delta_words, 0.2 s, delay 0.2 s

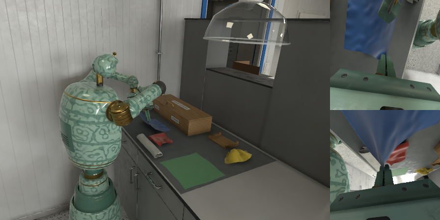R -86 622 1497, 30 78 -55, 88 0 48, 2. L -195 617 1700, 16 95 -28, -87 0 -49, 2. Base. Camera 1644, 2 34 94, 100 -5 0

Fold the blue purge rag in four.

R left 20 near 11 tipnear 3 cw 5 tipleft 5 close 2 L left 19 near 11 tipnear 4 cw 2 tipleft 6 close 1 B500500500
